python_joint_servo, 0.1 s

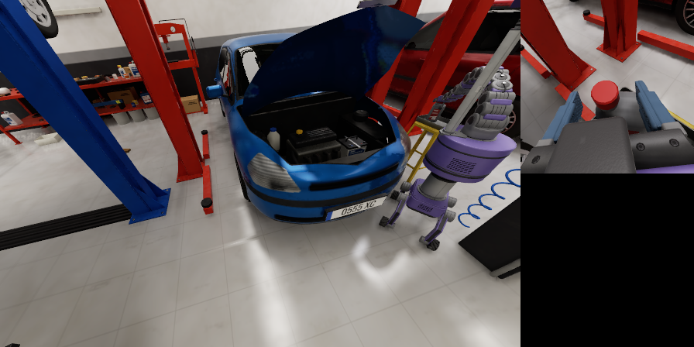R joints -15 22 -1 19 4 -9 -2, 824 221 868, 86 22 -46, 25 -97 0, 76. Torso joints 21. Base. Camera -1652 365 1586, 54 53 -65, 65 -75 -8
arm.servo_j([-0.270, 0.381, -0.009, 0.338, 0.071, -0.149, -0.039])
arm.gripper.move(0.076)
torso.move(0.021)
base.move(0.000, 0.000, 0.000)

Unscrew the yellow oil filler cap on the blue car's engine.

arm.servo_j([-0.270, 0.369, -0.010, 0.351, 0.068, -0.157, -0.035])
